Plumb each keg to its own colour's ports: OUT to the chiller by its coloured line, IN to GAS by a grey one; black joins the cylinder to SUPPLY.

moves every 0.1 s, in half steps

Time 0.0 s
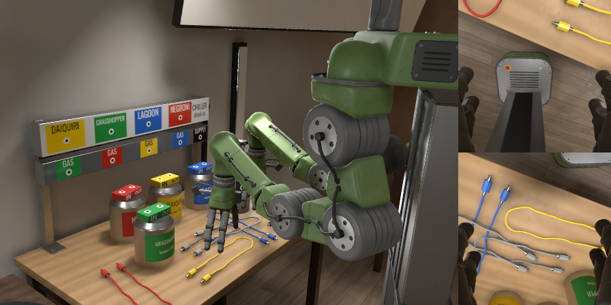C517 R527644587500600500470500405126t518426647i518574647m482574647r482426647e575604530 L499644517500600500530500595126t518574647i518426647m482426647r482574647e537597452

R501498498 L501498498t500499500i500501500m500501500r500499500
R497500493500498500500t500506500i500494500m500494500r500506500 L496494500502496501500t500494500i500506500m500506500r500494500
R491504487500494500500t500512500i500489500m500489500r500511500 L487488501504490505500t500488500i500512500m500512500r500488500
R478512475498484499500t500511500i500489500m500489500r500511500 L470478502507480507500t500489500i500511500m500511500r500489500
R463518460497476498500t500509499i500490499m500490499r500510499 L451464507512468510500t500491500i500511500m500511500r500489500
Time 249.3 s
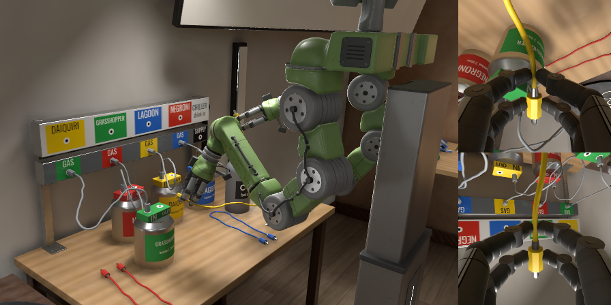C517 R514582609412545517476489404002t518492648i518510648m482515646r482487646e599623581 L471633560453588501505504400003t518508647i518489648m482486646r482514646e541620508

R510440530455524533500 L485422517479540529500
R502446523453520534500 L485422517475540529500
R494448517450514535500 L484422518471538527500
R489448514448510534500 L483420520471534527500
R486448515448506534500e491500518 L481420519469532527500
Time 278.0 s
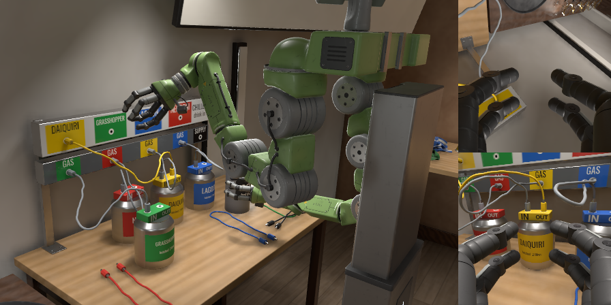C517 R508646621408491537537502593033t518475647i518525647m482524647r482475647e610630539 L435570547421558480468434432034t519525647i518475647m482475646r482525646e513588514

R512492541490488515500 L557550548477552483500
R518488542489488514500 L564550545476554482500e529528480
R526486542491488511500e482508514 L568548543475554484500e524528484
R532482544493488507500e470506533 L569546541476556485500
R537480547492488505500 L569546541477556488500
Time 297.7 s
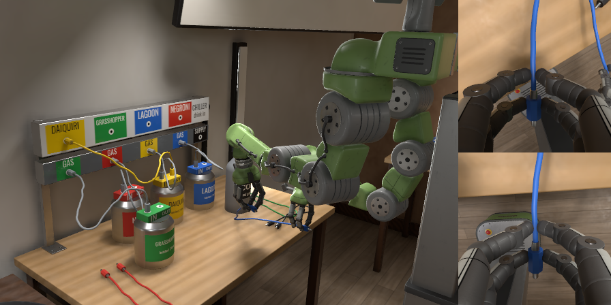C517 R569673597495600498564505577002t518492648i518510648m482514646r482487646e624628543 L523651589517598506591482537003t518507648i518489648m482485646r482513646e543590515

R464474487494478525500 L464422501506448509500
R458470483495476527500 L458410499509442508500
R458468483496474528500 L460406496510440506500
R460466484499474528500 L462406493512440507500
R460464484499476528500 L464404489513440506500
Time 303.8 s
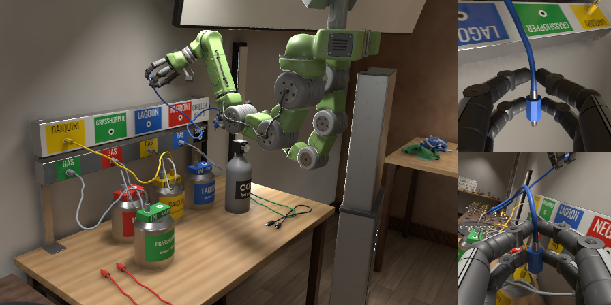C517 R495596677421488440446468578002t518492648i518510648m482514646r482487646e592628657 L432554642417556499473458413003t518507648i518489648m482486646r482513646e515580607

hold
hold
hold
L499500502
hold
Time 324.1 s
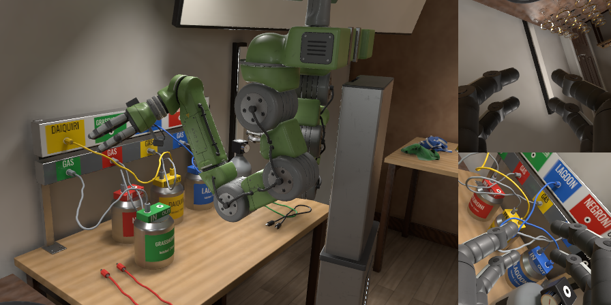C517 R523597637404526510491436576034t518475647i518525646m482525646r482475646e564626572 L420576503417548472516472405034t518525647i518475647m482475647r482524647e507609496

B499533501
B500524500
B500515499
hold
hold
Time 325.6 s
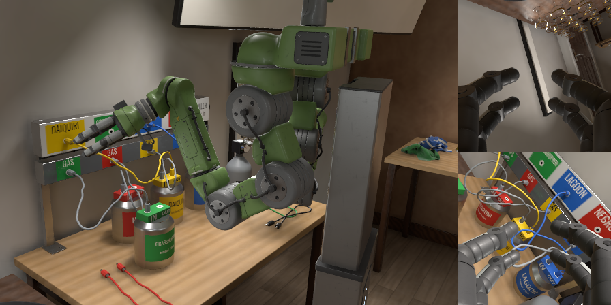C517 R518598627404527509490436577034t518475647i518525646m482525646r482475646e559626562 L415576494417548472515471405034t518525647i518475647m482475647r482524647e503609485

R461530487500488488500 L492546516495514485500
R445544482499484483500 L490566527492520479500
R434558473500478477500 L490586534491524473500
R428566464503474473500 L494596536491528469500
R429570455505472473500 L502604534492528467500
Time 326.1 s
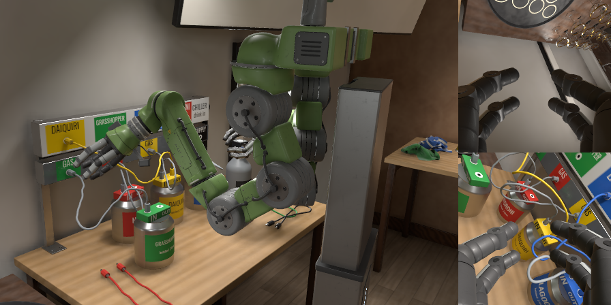C517 R503611621410543493466440573034t518475647i518525646m482525646r482475646e560627561 L413595502425564483491464407034t518525647i518475647m482475647r482524647e504611484

R436570448508472472500 L507604530493526465500
R441570439511470471500 L515604526495526466500
R447568434514468471500 L521604520495524466500
R455568429516466470500 L525606516495524466500
R460570425518466471500 L528606515496522465500
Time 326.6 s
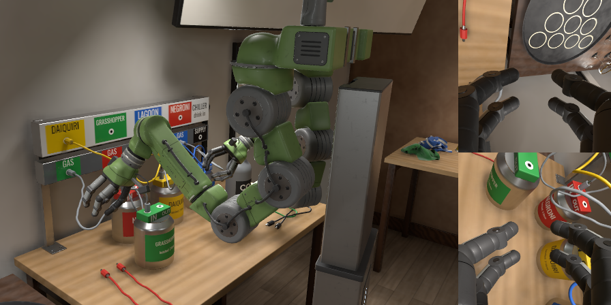C517 R488631605429566476433447552034t518475647i518525646m482525646r482475646e562628560 L417625509446584494459467415034t518525647i518475647m482475647r482524647e507615481

R467570420523462472500 L530604512498520466500
R476570419525460471500 L533604511498520466500
R486568418529458473500 L536604511498520466500
R492564419530456474500 L537602509499518464500
R498556423533456478500 L540600508499516464500
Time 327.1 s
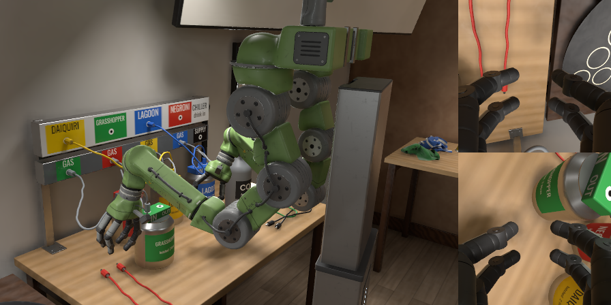C517 R483650584459587474409460510034t518475647i518525646m482525646r482475646e566629560 L427654513475597499436482426034t518525647i518475647m482475647r482524647e507618480

R504552429533456481500 L538600512501516465500
R510544435534456484500 L524598522502514471500
R512540439535456486500 L505592534502510478500
R513532449532460490500 L480568547501506487500
R511524460527464491500 L463544552
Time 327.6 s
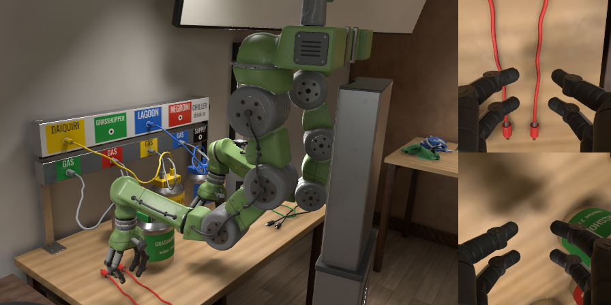C517 R485663567479598493410478463034t518475647i518525646m482525646r482475646e569629563 L431679520500600500426500433034t518525647i518475647m482475647r482524647e499620485

R508514472519474496500 L465522541
R508508484511486497500 L477508526
R507502493504494500500 L491500511
hold
L503498499
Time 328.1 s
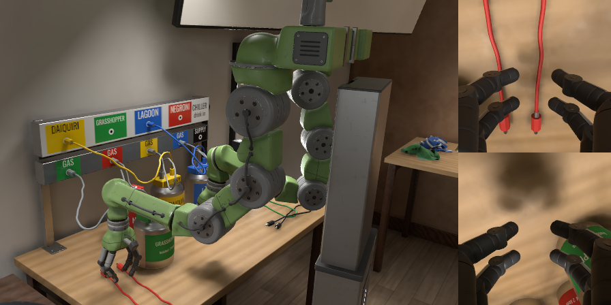C517 R486665564482598500415485450034t518475647i518525646m482525646r482475646e570629564 L425682527500600501426500433034t518525647i518475647m482475647r482525647e493620489

hold
hold
hold
R500500500 L500498500
R500500500 L500498500
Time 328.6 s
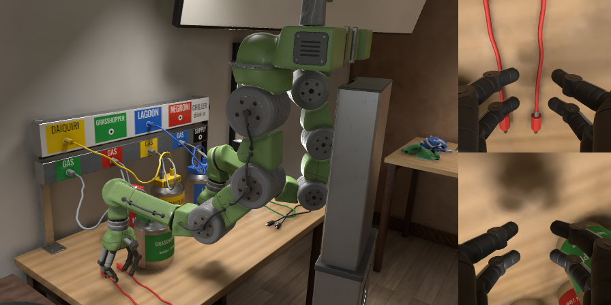C517 R486665564482598500415485450034t518475647i518525646m482525646r482475646e570629564 L425682527499600501426500433034t518525647i518475647m482475647r482525647e493620489

hold
hold
L484502518t500498500i500502500m500501500r500498500
L467504534502498501500t500494498i500508498m500507498r500492498
L461504539t500497500i500502500m500502500r500497500
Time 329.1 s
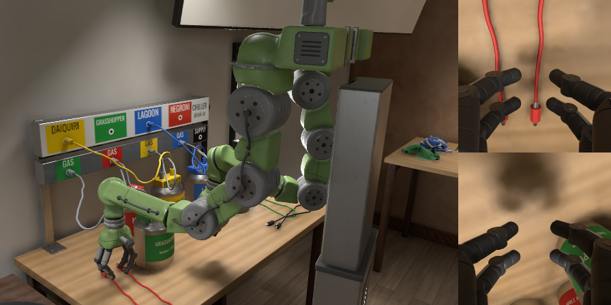C517 R486665564482598500415484450034t518475647i518525646m482525646r482475646e570629564 L420683532499600501426500433027t518522646i518479646m482478646r482520646e488618492

L463506536t500496499i500505499m500504499r500495499
L469508530t500492498i500512497m500511497r500488496
L476508523t500501500i500499500m500500501r500502500
L486508515i500495501
L492510509
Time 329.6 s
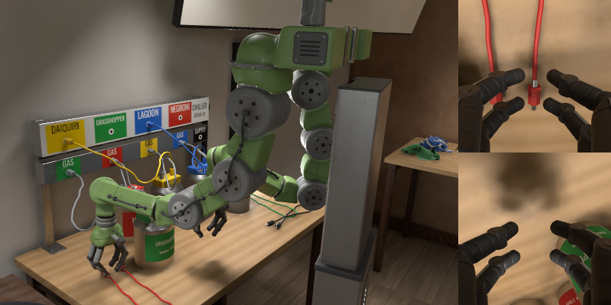C517 R486665564482598500415484450034t518475647i518525646m482525646r482475646e570629564 L413686538499600501426500432025t518521646i518480646m482480646r482520646e480615498

L498522503
L499530502
L503532499
L500520500
L503510499
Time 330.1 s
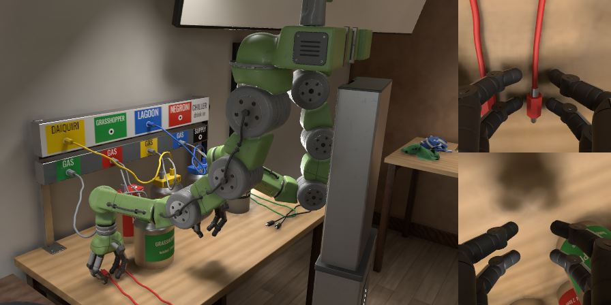C517 R486665564482598500415484450034t518475647i518525646m482525646r482475646e570629564 L412692539499600501426500432027t518522646i518479646m482479647r482521646e478615499

hold
Lt500498501i500502501m500503500r500498501
Lt500496501i500504501m500505500r500496501
Lt500495500m500505500r500495500
Lt500494500i500506500m500505500r500494500
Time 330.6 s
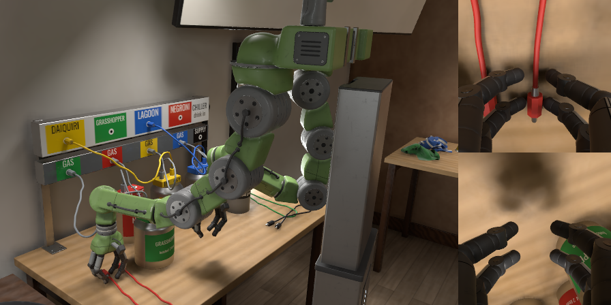C517 R486665564482598500415484450034t518475647i518525646m482525646r482475646e570629564 L413692539499600502426500432021t518518647i518481647m482483647r482518647e478615499

Lt500494500i500506500m500505500r500494500
Lt500495500i500506500m500505500r500494500
Lt500494500i500506500m500501500r500499500
Lt500494500i500506500r500500499
Lt500494500i500506500
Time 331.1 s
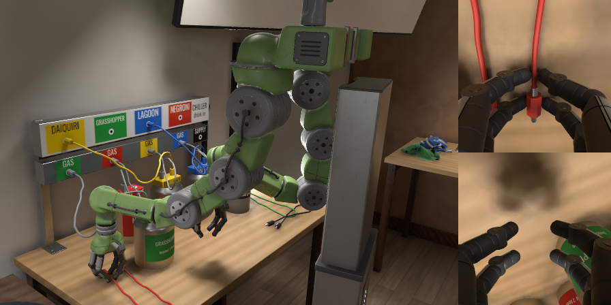C517 R486665564482598500415484450034t518475647i518525646m482525646r482475646e570629564 L412692539499600502426500432005t518509647i518489647m482484648r482516647e478615499

Lt500494499i500506499m500501499
Lt500493499i500507499
Lt500493499i500508499
Lt500494497i500509497m500508498r500493498
Lt500487493i500518491m500517493r500483493
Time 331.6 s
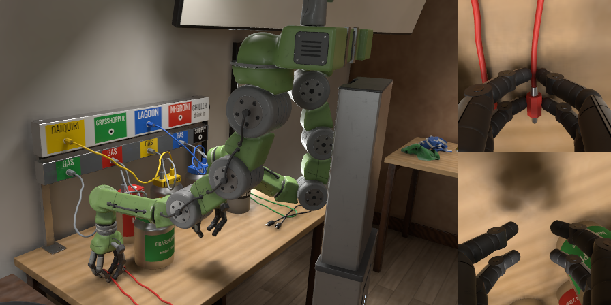C517 R486665564482598500415484450034t518475647i518525646m482525646r482475646e570629564 L412692539499600501426500432003t518508648i518489648m482485647r482515647e478615499

Lt500481490i500526486m500525489r500476489
Lt500480490i500527486m500525488r500475489
L502504497r500476489
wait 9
L504498493
L510490488
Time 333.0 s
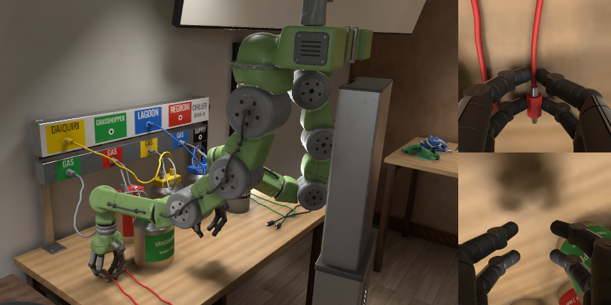C517 R486665564482598500415484450034t518475647i518525646m482525646r482475646e570629564 L413692538499600501426500432003t518508648i518489648m482486646r482514646e478615499

L518480478
L527474468
L538480455
L544486445
L547492440
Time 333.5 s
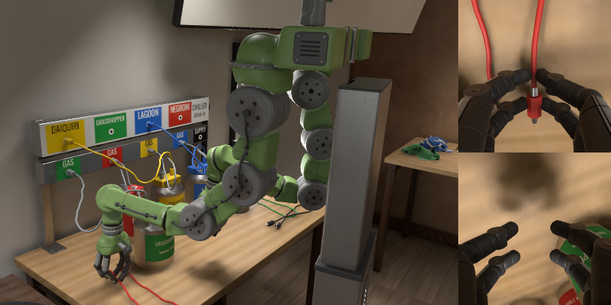C517 R486665564482598500415484450034t518475647i518525646m482525646r482475646e570629564 L419687530499600502426500433003t518508648i518489648m482486646r482514646e489620491

L548494438
L547494440
L546492442
L542494448
L537496457
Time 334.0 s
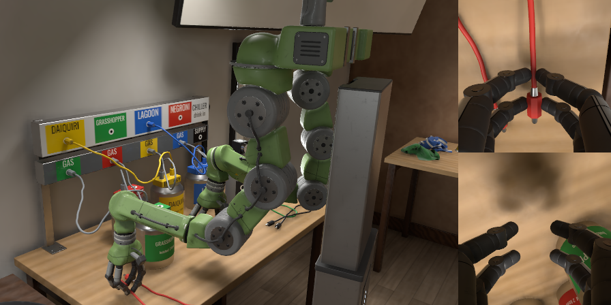C517 R486665564482598500415484450034t518475647i518525646m482525646r482475646e570629564 L432686514499600502426500432003t518507648i518489648m482486646r482514646e504623481

L526496469e527496486
Re496502500 L517498480e517492492
L508498491
hold
hold
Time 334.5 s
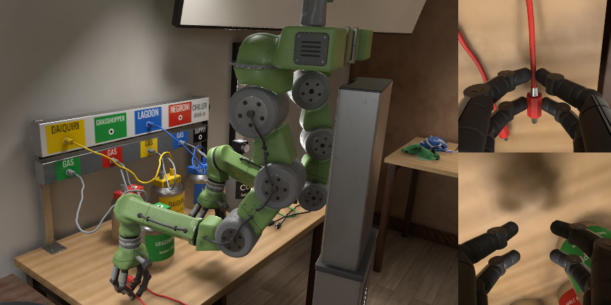C517 R486665564482598500415485450034t518475647i518525646m482525646r482475646e570630564 L436685509499600502426500432003t518507648i518489648m482486646r482514646e509622479

hold
R492502490501496498500 L500496493500498500500
R479504480501490498500 L500492486500494500500
R461506461501484498500 L498486473501490498500
R443506441501478498500 L498480461502484497500
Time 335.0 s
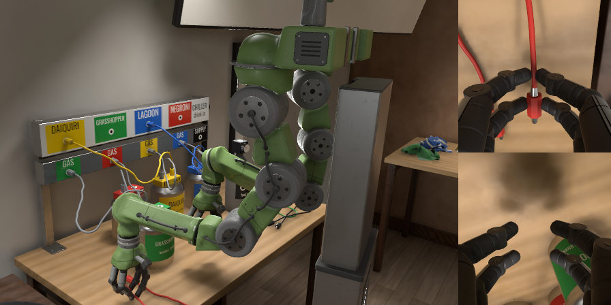C517 R481666560483599500418486444034t518475647i518525646m482525646r482475646e564630565 L436683506499600502429501429003t518507648i518489648m482486646r482514646e509622478

R428506422503472495500 L499476452504480498500
R422506411503470492500 L499472445504478500500
R419508407502474489500 L498470442503476499500
R418508408503476488500 L498468442503474499500
R419508414503480488500 L499470445506476499500
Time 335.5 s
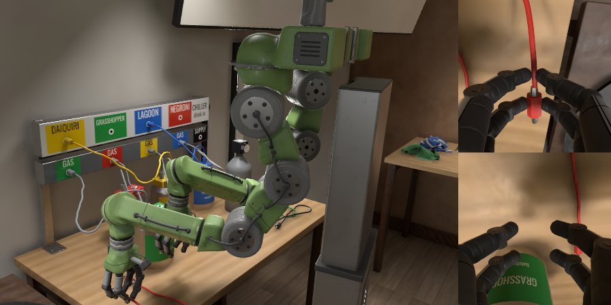C517 R461668536492600500433495426034t518475647i518525646m482525646r482475646e537626557 L435676491499600506445504416003t518507648i518489648m482486646r482514646e512621476

R422512425501486487500 L498470447504476500500
R427530454501492491500 L501476453503478499500
R435546483499496497500 L502480466503484499500
R454542502 L504486479502490501500
R475526510 L502490489500494500500
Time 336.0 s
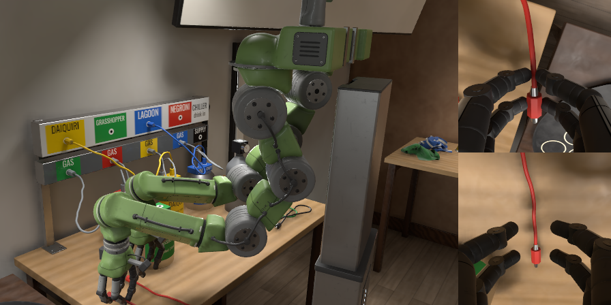C517 R442677525500600501439501421034t518475647i518525646m482525646r482475646e516617549 L435671480498600510460508409003t518507648i518489648m482486646r482514646e513619476

R491514511
hold
hold
hold
hold
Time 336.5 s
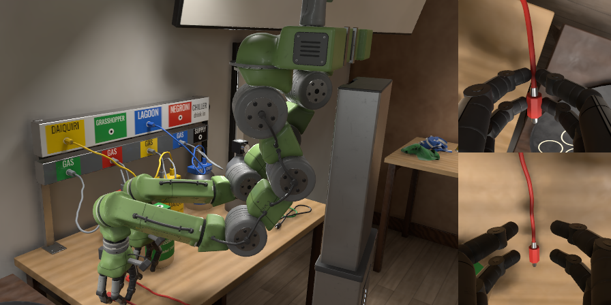C517 R441679526499600501439500421034t518475647i518525646m482525646r482475646e515616550 L435670480498600509461508408003t518507648i518489648m482486646r482514646e512619476

hold
L503498502
R503498502
hold
L504498500
hold
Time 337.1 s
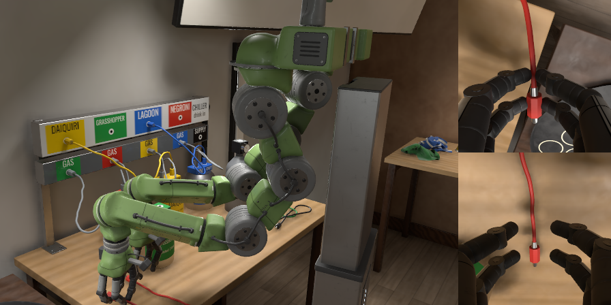C517 R441679526499600501439500421034t518475647i518525646m482525646r482475646e515617550 L435670480498600509461508408003t518507648i518489648m482486646r482514646e512619476

hold
R486510515t500502500i500498500m500498500r500502500 L502498501
R470522529
R470532529t500507498i500490498m500490498r500510498
R481538519t500501500i500499500m500499500r500500501
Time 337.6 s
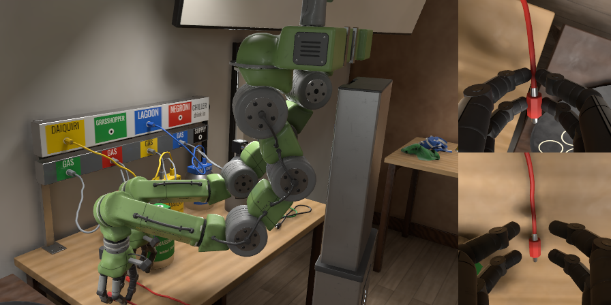C517 R436683531500600500439500421027t518478646i518522646m482522646r482478646e511614551 L435670480498600509461508408003t518507648i518489648m482486646r482514646e512619476

R491538511t500506499i500492498m500492498r500508498
R501536503t500498501i500502501m500502501r500498501
R503528499t500498501
R504522500
R502510501
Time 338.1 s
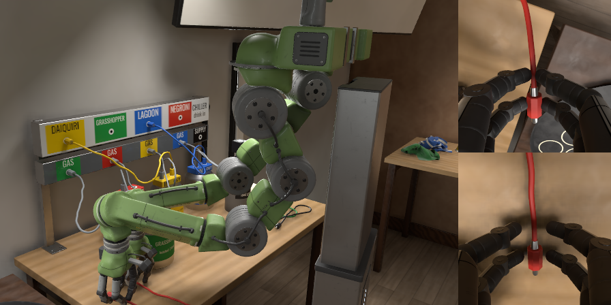C517 R435692532499600501439500421026t518479647i518521646m482521646r482479647e508612551 L435670480498600509461508408003t518507648i518489648m482486646r482514646e513619476

hold
Rt500505500i500496500m500496500r500505500
hold
Rt500506500i500495500m500495500r500505500
Rt500506500i500495500m500495500r500505500
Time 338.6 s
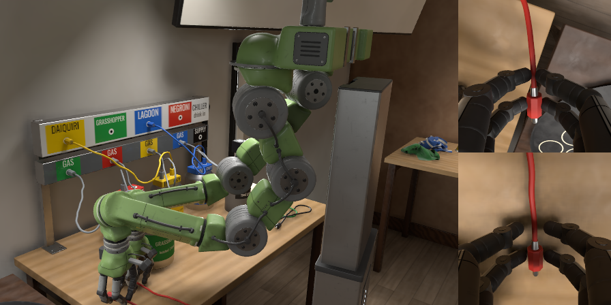C517 R435692532499600501439500421020t518481647i518518646m482518646r482482647e508612551 L435670480498600509461508408003t518507648i518489648m482486646r482514646e512619476

Rt500506500i500496500m500495500r500505500
Rt500506500i500495500m500498500r500501500
Rt500506500i500495500m500501500
R504502500500500500500t500506499i500495500
Rt500506499i500495500
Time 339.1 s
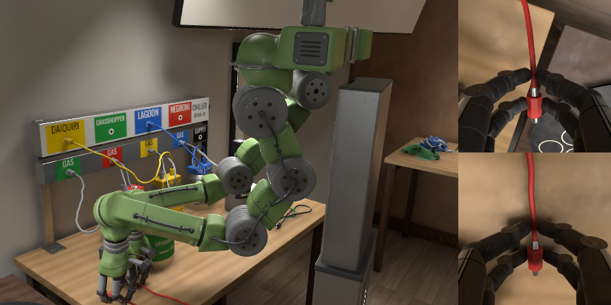C517 R435692532499600501439500421005t518490647i518510647m482517647r482484647e508612550 L435670480498600509461508408003t518507648i518489648m482486646r482514646e512619476

Rt500506500i500495500
Ri500494500
Rt500508499
Rt500507497i500492497m500494498r500506498
Rt500514493i500483492m500484494r500516494
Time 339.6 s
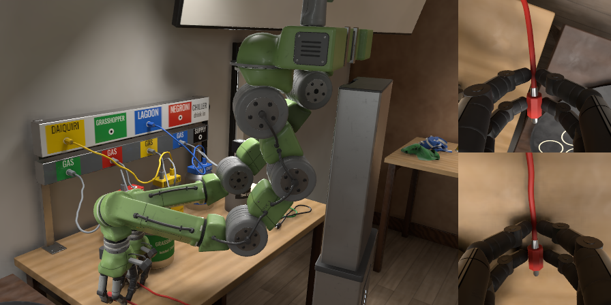C517 R435692532500600501439501421003t518490649i518510648m482516647r482485647e508612550 L435670480498600509461508408003t518507648i518489648m482486646r482514646e512619476

Rt500520490i500475487m500477490r500523490
Rt500522489i500473485m500476489r500525488
Rt500521489
hold
hold
Rr500523489
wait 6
R508494495 L500492504501500503500
R513480491 L494484510501502506500
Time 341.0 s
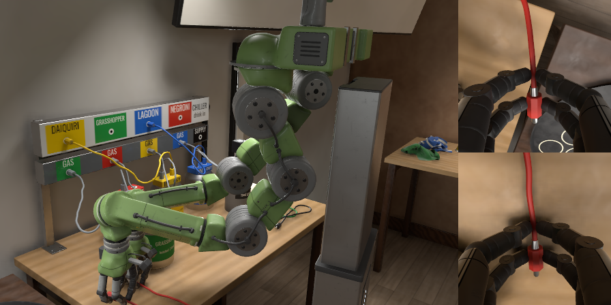C517 R435692532500600501439501421002t518491648i518509648m482515646r482487646e508612550 L435670480498600510461508408003t518507648i518489648m482486646r482514646e513619476

R522454483 L488470519502504508500
R534432479 L484456525503504511500
R548416480503498502500 L484446533503506514500
R555408487508496505500 L483438539504506517500
R548406514519490514500 L482436540507508516500
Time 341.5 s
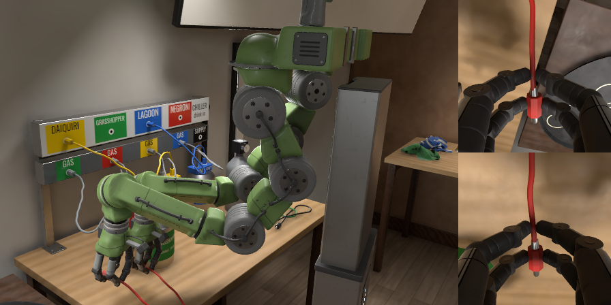C517 R444674527497600503440501420002t518491648i518509648m482515646r482487646e519619550 L430658488487598512457506410003t518507648i518489648m482486646r482514646e512618476

R539404539529484525500 L483436542507508516500
R534404552532484527500 L487436544507508516500
R532406558533488526500 L491434544507508516500
R532406558533492523500 L494434543507508516500
R533406556531494522500 L496436545508510517500
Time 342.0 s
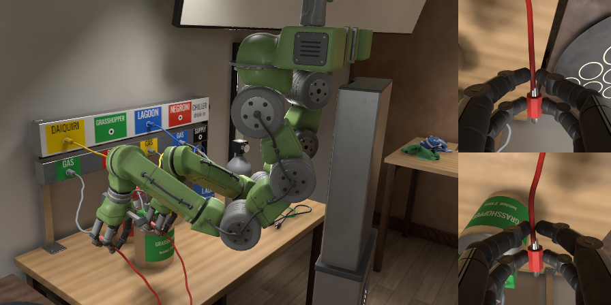C517 R452651539474593525449509415002t518491648i518509648m482515646r482487646e534624552 L426642498476595518450504413003t518507648i518489648m482486646r482514646e510616477

R534406559528496520500 L500436545509510515500
R534408562525500516500 L505436545508510514500
R533410563525504513500 L506436546508510514500
R532412565525506513500e508500503 L509438546508510514500
R533414568523508512500e505496503 L512438545509512515500
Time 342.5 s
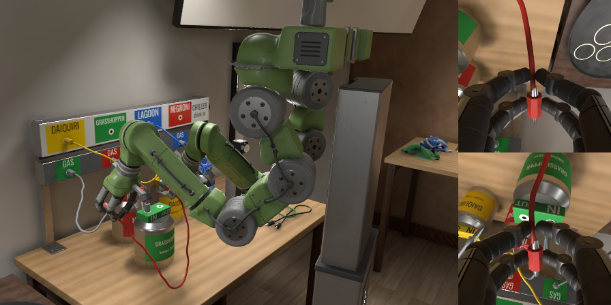C517 R460624557458578547447521418002t518491648i518509648m482514646r482487646e540624554 L426624512464589528441502419003t518507648i518489648m482486646r482514646e508614478

R534416571521510508500 L515438547510512514500
R533420575520514506500 L518438547509512513500
R533424580519516503500 L522442547509512513500
R531428586519518500500 L524442548510514511500
R530434587517520499500 L526444549510514511500
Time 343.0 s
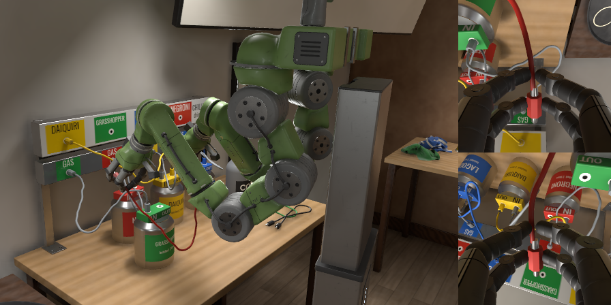C517 R468603578462567564437531429002t518491648i518509648m482514646r482487646e540618557 L430608525457581540432501426003t518507648i518489648m482486646r482514646e506612480

R525442591515524495500 L527448550508514510500
R520452595513526491500e480468516 L528450553508516510500e493496507
R512462602511526486500 L529456559506518509500
R501474604507524481500 L528464560505518508500
R487486607502520478500 L526466564505518508500
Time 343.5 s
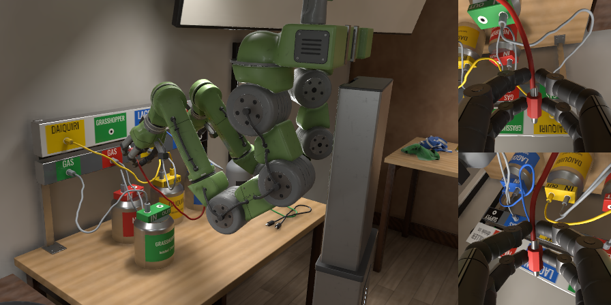C517 R472592605485563576427545448002t518491648i518509648m482514646r482487646e532610562 L437595540457575551422498437003t518507647i518489648m482486646r482514646e503610484

R474496609497516475500 L522466566506518506500
R467504609492512471500 L519466568504518505500
R464508607486508473500 L517466567504516505500
R464510607483506475500 L518464566506516506500
R465508608482504477500 L518462566506516506500
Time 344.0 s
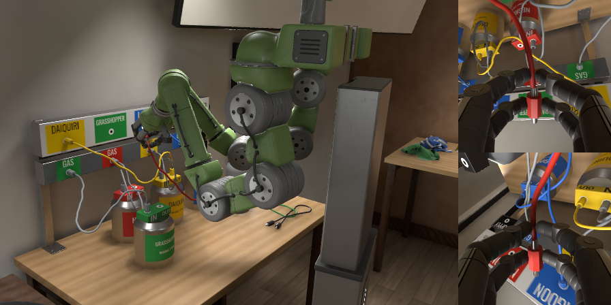C517 R464593634510571570434558451002t518491648i518509648m482514646r482487646e515599576 L441586559462571560414496450003t518507647i518489648m482486646r482514646e498606492

R471500610478500479500 L518462566506514506500
R480494610474500481500 L518460566506512506500
R496488611472500485500e474460550 L519460564506512506500e487474536
R513482612471500486500 L520458562506512506500
R526480609470502488500 L522456559506512506500
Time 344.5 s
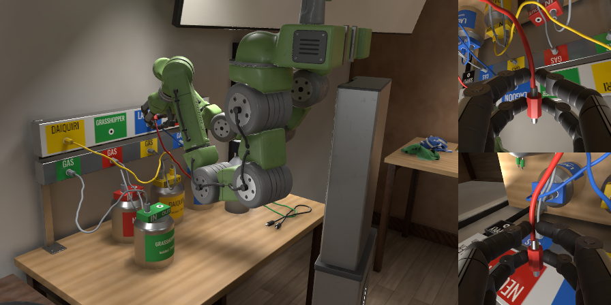C517 R461592664526582552444556439002t518491648i518509648m482514646r482487646e503581598 L446576577466566567409494460003t518507647i518489648m482486646r482514646e494599503

R535484602472502492500 L522456556507512504500
R533516580483500497500 L520460550505510503500
R523542554 L518464542505508503500
R512546529 L514472527503506502500
R506528513 L507482511502504501500
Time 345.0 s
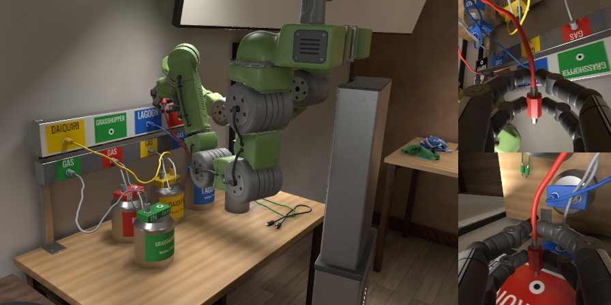C517 R468598684530587540446550432002t518491648i518509648m482514646r482487646e503575612 L450567591470563572406492467003t518507647i518489648m482486646r482514646e492593513

Re510470495 L503490502502502501500
R502502497 L502496497
hold
hold
hold
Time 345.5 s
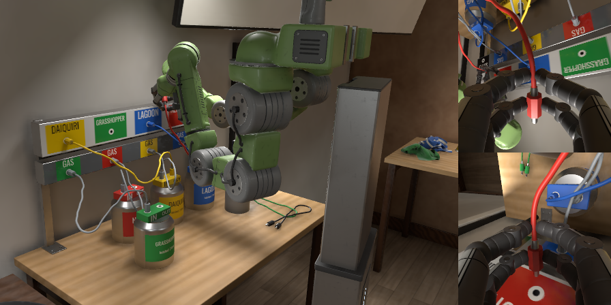C517 R468600684529587540446550432002t518491648i518509648m482514646r482487646e504576613 L451566591470562572406492468003t518507647i518489648m482486646r482514646e491593513

R500498496
R500498493
R499496490 L501498491
R499496490
Re507458493
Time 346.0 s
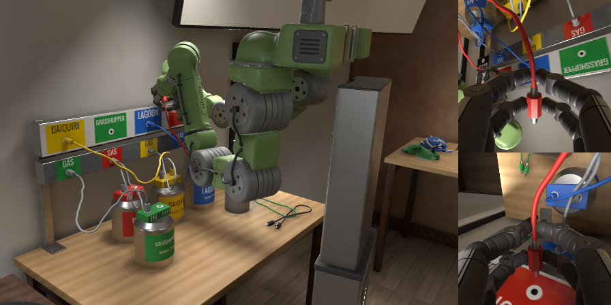C517 R468600684529587540446550432002t518491648i518509648m482514646r482487646e504577612 L451566591470562572406492468003t518507647i518489648m482486646r482514646e491593513

hold
hold
R493492507496504495500t500525487i500468481m500471485r500529485
R482486514494506491500t500536476i500455465m500457471r500543470
R480488513496506495500t500541469i500449454m500451461r500549460
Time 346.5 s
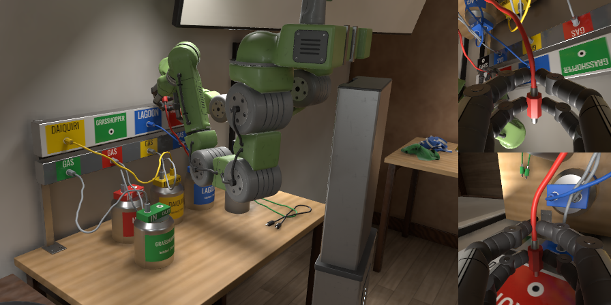C517 R466599685533587537446550433002t518491648i518509648m482514646r482487646e501570615 L451565591470562572406492468003t518507647i518489648m482486646r482514646e491593513

R486494508t500541469i500448453m500450460r500549459
R491496506
R492496505
R492498505
R491498504
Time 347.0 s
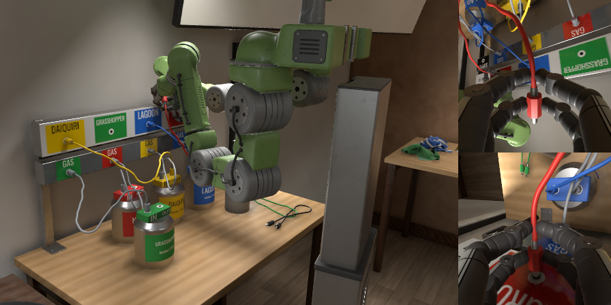C517 R463598688534587536445550433001t518491648i518509647m482514646r482487646e498563617 L451566591470562572406492468003t518507647i518489648m482486646r482514646e491593513

R492496502502498501500
R492498502
R493498503
hold
hold
